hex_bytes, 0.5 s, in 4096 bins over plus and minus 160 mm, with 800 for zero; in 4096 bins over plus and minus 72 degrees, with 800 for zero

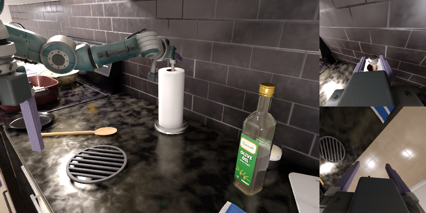R -219 206 274, 0 100 0, -16 0 -99, 80. L 46 152 803, 34 33 88, 93 0 -37, 43. Camera 436, 0 39 92, 100 0 0

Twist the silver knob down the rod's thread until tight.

8008008008008008000007FA80B7FF7F67FD7FFB8B
